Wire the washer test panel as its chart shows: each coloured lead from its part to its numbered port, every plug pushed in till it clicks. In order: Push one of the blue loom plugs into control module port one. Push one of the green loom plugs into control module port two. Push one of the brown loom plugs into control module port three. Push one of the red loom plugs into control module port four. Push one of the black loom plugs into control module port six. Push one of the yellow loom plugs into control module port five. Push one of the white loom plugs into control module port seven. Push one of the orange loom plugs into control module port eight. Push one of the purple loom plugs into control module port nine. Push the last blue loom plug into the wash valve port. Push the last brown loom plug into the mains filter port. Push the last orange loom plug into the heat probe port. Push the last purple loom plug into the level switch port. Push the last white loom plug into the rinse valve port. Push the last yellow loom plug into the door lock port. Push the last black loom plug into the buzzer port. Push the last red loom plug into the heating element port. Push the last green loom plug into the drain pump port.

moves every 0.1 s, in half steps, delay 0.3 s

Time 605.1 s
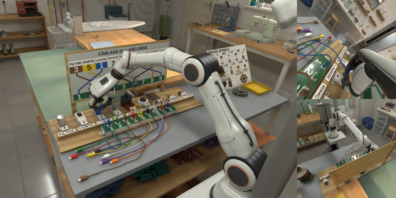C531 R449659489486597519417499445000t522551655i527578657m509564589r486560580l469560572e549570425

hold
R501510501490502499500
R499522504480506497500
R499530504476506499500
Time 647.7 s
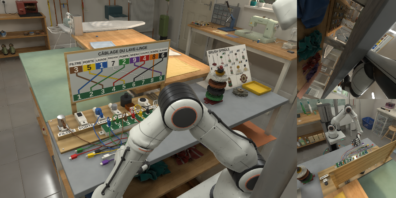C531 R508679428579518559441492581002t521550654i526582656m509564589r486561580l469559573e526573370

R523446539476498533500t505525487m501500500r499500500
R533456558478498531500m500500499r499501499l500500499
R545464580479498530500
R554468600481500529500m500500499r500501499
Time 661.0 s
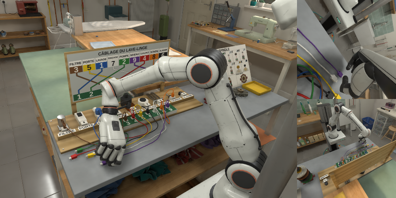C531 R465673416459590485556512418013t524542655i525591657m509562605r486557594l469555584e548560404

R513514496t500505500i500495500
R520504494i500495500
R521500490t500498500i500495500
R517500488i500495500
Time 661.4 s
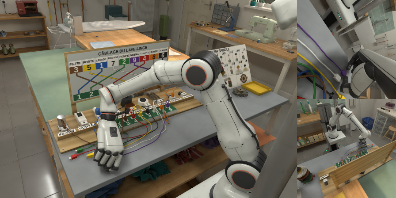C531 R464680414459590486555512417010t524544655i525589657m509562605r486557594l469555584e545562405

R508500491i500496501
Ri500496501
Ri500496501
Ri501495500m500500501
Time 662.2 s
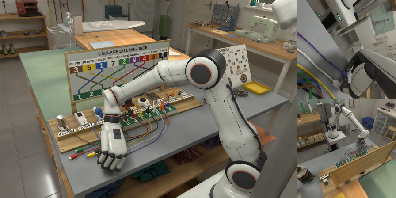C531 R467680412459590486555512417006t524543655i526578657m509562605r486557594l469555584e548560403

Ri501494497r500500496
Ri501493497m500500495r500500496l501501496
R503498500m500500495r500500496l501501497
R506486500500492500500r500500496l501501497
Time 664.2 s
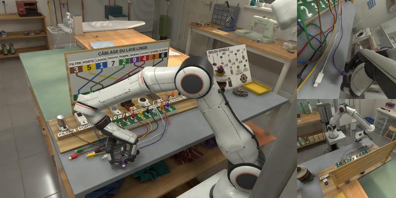C531 R488675411511591459594505534003t524546655i526577657m509564589r486561579l469559572e539564395

R534502519504440496500
R533502524506440497500
R534502525506440497500
R534502525504440499500
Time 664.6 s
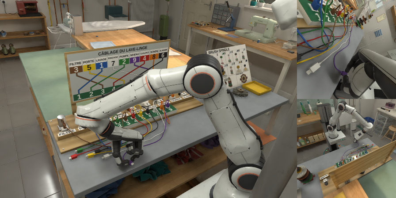C531 R495675415530591470569502573003t524546655i526577657m509564589r486561579l469559572e543560389

R534502525506440500500
R534502525507442501500
R536502524507440501500
R537502525507440501500
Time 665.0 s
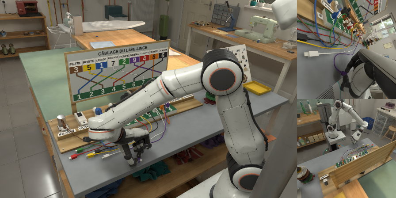C531 R502676421540590486535499594003t524546655i526577657m509564589r486561579l469559572e552554385

R537502525506440500500
R533504524504444501500
R531506522506448503500
R521514515504466501500
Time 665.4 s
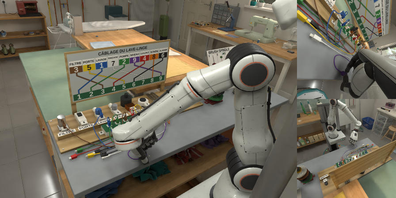C531 R511677428541591511485495599003t524546655i526577657m509564589r486561579l469559572e568548381

R511522506503484497500
R500518500510496484500
R497514497518502467500
R496514496523504459500
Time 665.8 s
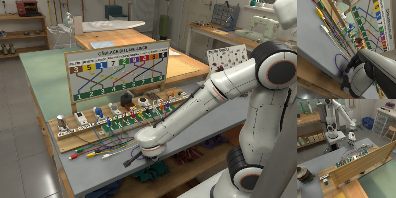C531 R516679433536590525454493589003t524546654i526578657m509564589r486561579l469559572e582545380

R496514496525504454500
R496514496525504454500
R497516497525504454500
R499518496522504454500
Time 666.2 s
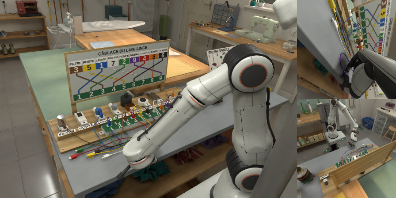C531 R515680433556575536453493588003t522547653i526578657m509564589r486561579l469559572e566548380

R500518497522506454500
R501518499523504453500
R503518500523504456500
R506516500514502472500
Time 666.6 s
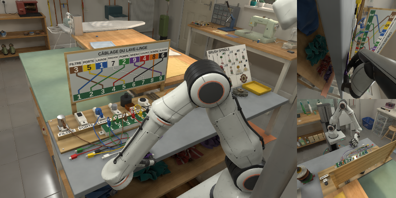C531 R515679433577545545453493588003t522547654i526579656m509564589r486561579l469559572e542560377

hold
R507512501
hold
R507510501t504509498i502491496m500500501l501500501
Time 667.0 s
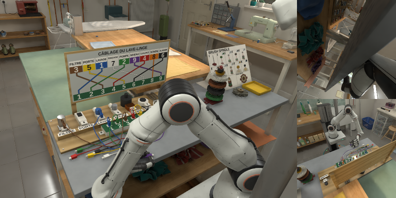C531 R515679433586519548453493588003t521547654i526579657m509564589r486561579l469559572e526573375

R507486501494500509500t505516494i503484492m500499503r500500502l501500502
R509460503488500524500t506524489i505477486m500499502
R512444517482498533500t505525488i505476485r499500500l501500500
R512444537478496537500t505526487m500501499l500500499
R515450554479496538500i505476484r500501498
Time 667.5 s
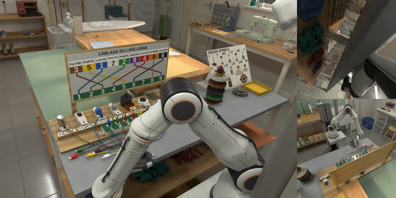C531 R515679432585521548453493588003t522547654i526579657m509564589r486561580l469559572e529570375

R518454576479496538500m500500499
R520458592479494538500
R520458600479494538500
R523458603478494540500
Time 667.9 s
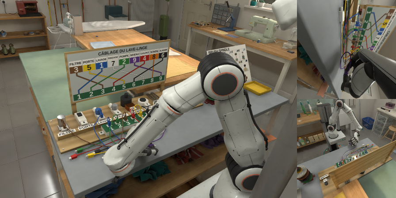C531 R517668440574552543453494588003t523547654i527578657m509564590r485561580l469559573e554553380

R523462597479494538500
R521460593482494538500
R520464586485494536500
R518468576486494531500
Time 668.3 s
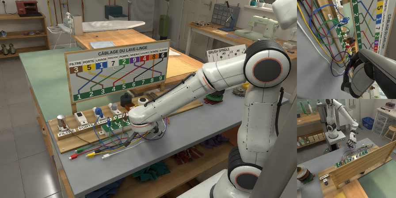C531 R520662460554577533451496587002t523547654i527578657m509564590r486561580l469559572e581546383

R515470573486494531500
R512474565488496527500
R509482556490498521500
R503490548493498518500
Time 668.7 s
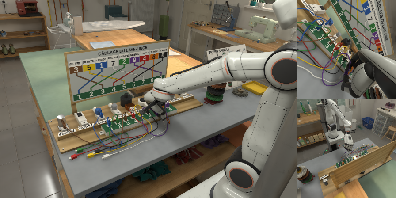C531 R523655479531592522449496586002t523547654i527578657m509564590r486561580l469559572e592545378

R502492547493498518500
R505492547492498517500
R503494548490496519500
R501500548490496519500
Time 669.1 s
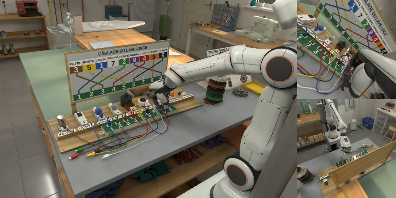C531 R523652491514598514448495585002t523547654i527578657m509564590r486561580l469559572e590545380

R496502550490498519500
R496502550490498519500
R496502550490498519500
R494508561488498521500
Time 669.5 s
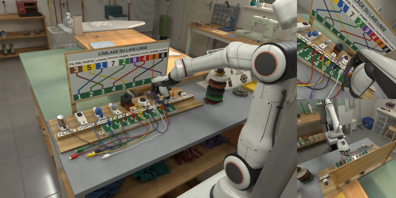C531 R523651501501600507447495585002t523547654i527578657m509564590r486561580l469559572e587545387

R488516578486496526500
R481532577488498521500
R475544557494500511500
R481536531
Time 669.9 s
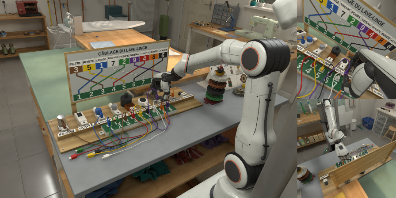C531 R521652513488599498446495584002t523547654i527578657m509564590r486561580l469559572e583548400

R492514509
hold
Rt504523489i504478486m500501499l500501499
R500500497t503519492i503481489m500501497r499501498l500501498
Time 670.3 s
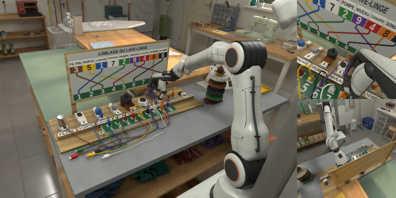C531 R517659525479597491445496584002t522547654i527578657m509564590r486561580l469559572e579554417

Rt503515494i503485492r499501497l500501498
Rt502512495i501487493m500500499r499501499l501500499
Rm500500501l501500501
R500498497t503513495i499488493r500500501
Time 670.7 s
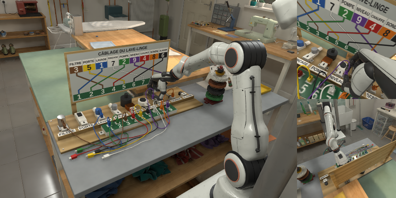C531 R517660526479597492446495584003t522547654i527578657m509565588r486562579l468560571e579554417

R500496497
hold
hold
hold
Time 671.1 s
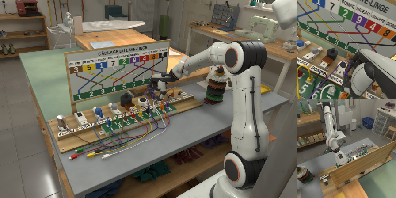C531 R516660526479597492446495584003t522547655i526578657m509565588r485562578l468560571e579554417

R486512503500504503500
R472524509500510503500
R468532510499512501500t504515494i503486492m500499501l501499501
R473528510500512503500t504517493i503483491
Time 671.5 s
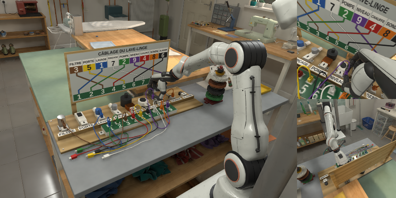C531 R516660525479597492446495584003t522547655i526578657m509565588r485562579l468560571e579554416

R483524506t505520491i504481489
R492518503501504501500t505522490i501479487
R497510503i499481488
R499508501t504517492i502484490m500501499r500500499l500501499
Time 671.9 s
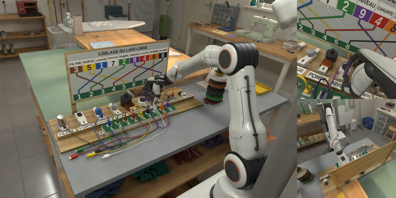C531 R509667528476597493453495588002t522547655i532577658m509564589r485562579l469559572e576556420

R500508500t504514494i503487492
R500510497
R500512497t504516493i501485491l501499501
R500516497t504519492i502483490m500500501
